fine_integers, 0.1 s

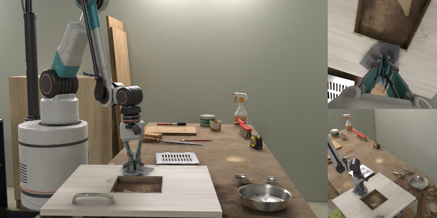R 133 -444 46, 5 -4 -100, -83 56 -7, 7. Camera -566 -1511 414, 61 78 -13, 79 -61 0
13341,-44384,4647,-14586,27544,-984,720

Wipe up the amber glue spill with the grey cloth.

13587,-44213,4515,-14567,27547,-999,704
